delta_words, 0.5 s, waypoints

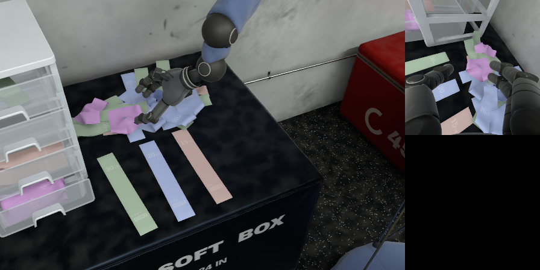R -172 824 956, -75 64 19, 5 -23 97, 77, tips 0 -53 177, 15 46 178, -15 46 178. Camera 968, 0 71 71, 100 0 0

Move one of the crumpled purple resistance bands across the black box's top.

R left 56 down 53 away 26 tipnear 2 ccw 11 tipright 1 close 9t500507500i500499500m500499500
